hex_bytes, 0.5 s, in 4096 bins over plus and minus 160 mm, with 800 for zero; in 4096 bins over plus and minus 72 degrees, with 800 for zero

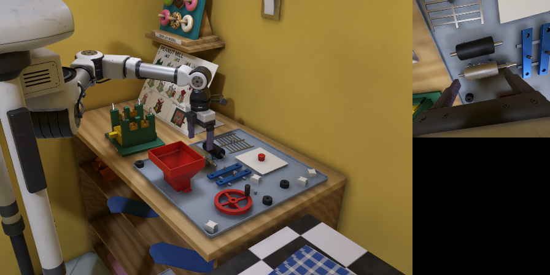R -17 615 1179, 0 100 0, 59 0 -81, 98. Base. Camera 693, 0 46 89, 100 -1 0

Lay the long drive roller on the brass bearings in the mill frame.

7F97F89748008008001C0800800800
